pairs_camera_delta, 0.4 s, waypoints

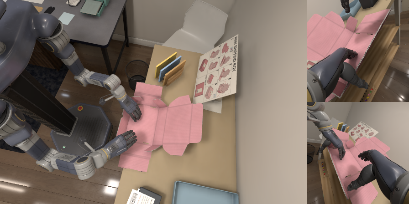R -155 189 848, 13 8 99, 80 -60 -6, 96, tips 15 -12 123, 21 106 124, 4 106 125, -13 107 122, -28 104 102. L -147 70 1014, -4 43 90, -74 -62 26, 96, tips 15 12 123, 21 -106 124, 3 -108 126, -13 -107 122, -28 -104 102. Base. Camera 1753, 7 -42 -91

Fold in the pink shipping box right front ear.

R: position x=-25 y=+31 z=+5 rotation rx=+8.1 ry=+11.7 rz=+9.3 thumb thumb_x=+0 thumb_y=+0 thumb_z=+0 index index_x=+0 index_y=+0 index_z=+0 middle middle_x=+0 middle_y=+0 middle_z=+0 ring ring_x=+0 ring_y=+0 ring_z=+0 | L: position x=-4 y=+4 z=+11 rotation rx=+1.7 ry=-2.2 rz=+1.7 thumb thumb_x=+0 thumb_y=+0 thumb_z=+0 index index_x=+0 index_y=+0 index_z=+0 middle middle_x=+2 middle_y=+4 middle_z=+1 ring ring_x=+0 ring_y=+0 ring_z=+0 | base forward=+0 left=+0 turn_left=+0.0
